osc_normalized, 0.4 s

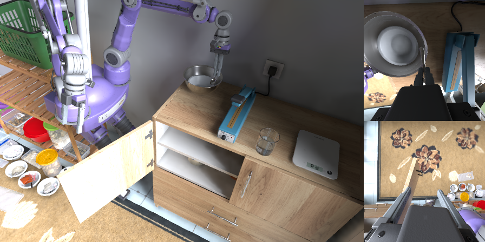R 138 -370 971, -4 -34 -94, -99 11 0, 70. L 496 192 1007, 9 -18 -98, 100 3 9, 5. Camera 780 -811 1673, -29 66 -69, 89 45 5

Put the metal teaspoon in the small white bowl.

[0.000, 0.000, 0.000, 0.000, 0.000, 0.000, -0.74, -0.418, 0.306, 0.012, 0.403, 0.002, -0.052, 1.00]
